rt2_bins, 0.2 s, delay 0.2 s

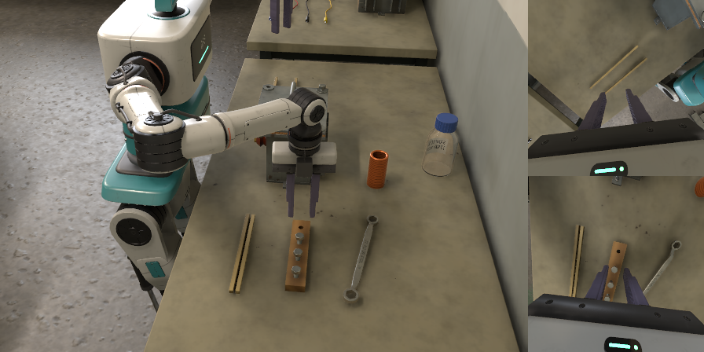R 424 -315 988, 0 1 -100, 99 10 0, 35. L 300 375 1134, 0 -1 -100, -52 -85 1, 47. Base. Camera 476 -1282 1784, -11 80 -59, 99 14 0

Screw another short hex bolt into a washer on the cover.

0 128 126 124 129 128 135 185 128 128 128 128 128 128 162 128 128 128
